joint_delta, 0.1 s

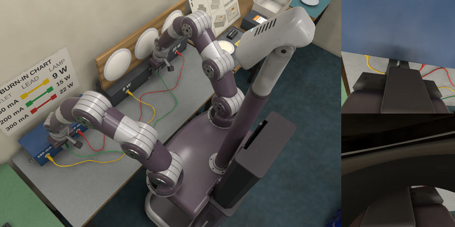R joints 8 37 7 104 4 22 -12, 502 -248 52, 18 0 -98, 1 -100 0, 12. L joints 19 34 15 94 7 27 -24, 499 327 53, 17 0 -99, 1 -100 0, 11. Torso joints 641. Base. Camera -132 469 1118, 32 -45 -84, -76 -65 6

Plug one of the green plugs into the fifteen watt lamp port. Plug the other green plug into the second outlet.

R502495502506500497499488 L501495502506501497497489 B500500500
